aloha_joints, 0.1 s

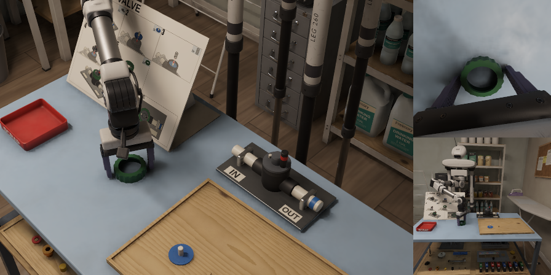R joints 39 97 -110 104 -88 70 1, 725 79 16, 0 -1 -100, 88 -47 1, 90. Torso joints 672. Base. Camera 1258 893 1018, -51 -52 -69, -71 70 -1
[0.689, 1.692, -1.912, 1.813, -1.538, 1.218, 0.017, 0.82, 0.672, 0.000, 0.000, 0.000]

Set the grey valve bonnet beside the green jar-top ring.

[0.697, 1.714, -1.889, 1.827, -1.515, 1.234, 0.017, 0.82, 0.673, 0.000, 0.000, 0.000]
